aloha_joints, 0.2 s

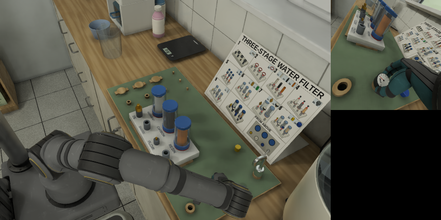R joints 65 47 31 86 17 61 -99, 436 -215 50, -11 8 -99, 64 77 0, 33, tips 13 17 104, 18 62 105, 4 63 105. Torso joints 572. Base. Camera 133 -490 822, 32 61 -72, 89 -46 -1
[1.142, 0.820, 0.537, 1.503, 0.290, 1.066, -1.724, 0.41, 0.013, 0.017, 0.104, 0.018, 0.062, 0.105, 0.004, 0.063, 0.105, 0.572, 0.000, 0.000, 0.000]

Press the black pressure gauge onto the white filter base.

[1.145, 0.804, 0.540, 1.503, 0.294, 1.079, -1.717, 0.22, 0.015, 0.042, 0.097, 0.017, 0.045, 0.100, 0.004, 0.053, 0.102, 0.572, 0.000, 0.000, 0.000]
